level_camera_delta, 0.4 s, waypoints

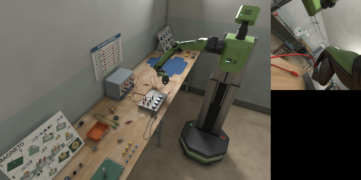R 280 969 1351, 3 72 -69, 42 -64 -64, 1, tips 18 35 106, 18 57 108, 6 45 63, -10 42 55. Base. Camera 1059, -1 61 79, 100 1 0

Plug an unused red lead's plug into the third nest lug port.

R503446492495497444499t501508496i502491495m500500500r500500500 B500500500
